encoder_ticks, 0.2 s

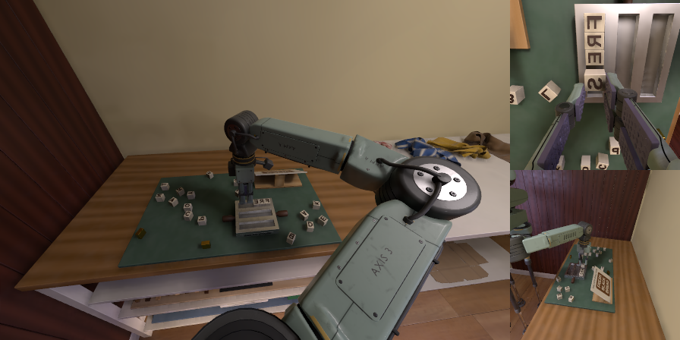R joints 65 109 -79 116 -68 91 144, 644 -25 89, 0 0 -100, -100 1 0, 23. Torso joints 592. Base. Camera 242 -10 514, 78 -9 -62, -11 -99 0
2788,3291,1147,3366,1273,3082,3682,23,592,0,0,2048

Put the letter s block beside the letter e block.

2787,3290,1144,3368,1269,3080,3682,0,592,0,0,2048
